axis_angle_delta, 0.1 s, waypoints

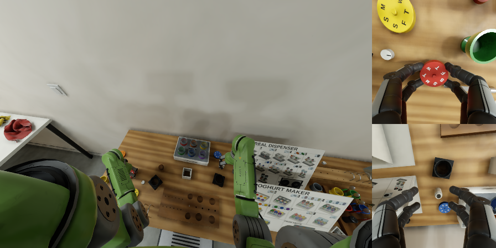R 428 -195 143, 0 -1 -100, 6 100 0, 62, tips 18 -39 147, 18 39 146, -18 39 146, -18 -39 147. L 318 428 26, 0 0 -100, -6 100 0, 39, tips 20 27 145, 18 -27 146, -18 -27 146, -18 27 146. Base. Camera 108 13 877, 63 10 -77, 16 -99 0

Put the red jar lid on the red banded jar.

right position: 0.0 0.0 0.0; gripper: 6.2; thumb: 0.0 0.0 0.0; index: 0.0 0.0 0.0; middle: 0.0 0.0 0.0; ring: 0.0 0.0 0.0
left position: 0.1 0.0 1.5; gripper: 2.4; thumb: -0.1 -2.9 -1.2; index: 0.0 4.2 -2.0; middle: 0.0 4.1 -2.0; ring: 0.0 -4.3 -2.2
base: 0.0 0.1 0.0
